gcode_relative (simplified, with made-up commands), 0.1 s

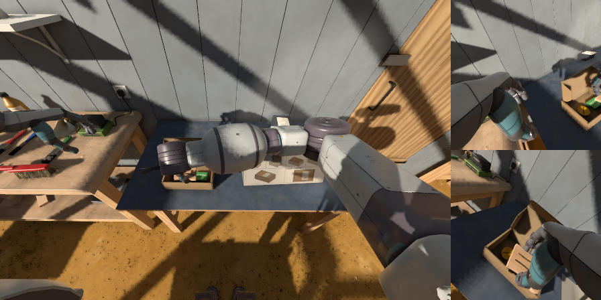R 505 183 971, 0 0 -100, 98 20 0, 55, tips 22 19 153, 30 95 155, 6 94 154. L 535 524 1133, 9 -27 -96, -98 17 -14, 69, tips 22 -13 154, 30 -102 155, 6 -103 155. Base. Head 0 49. Camera 142 0 1517, 66 0 -75, 0 -100 0

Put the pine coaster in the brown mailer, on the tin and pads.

T1 G91 G1 X6.8 Y0.1 Z-15.2 A0.0 B0.1 C-3.7 S39.8
T2 G91 G1 X0.0 Y0.0 Z0.0 A0.0 B0.0 C0.0 S69.4
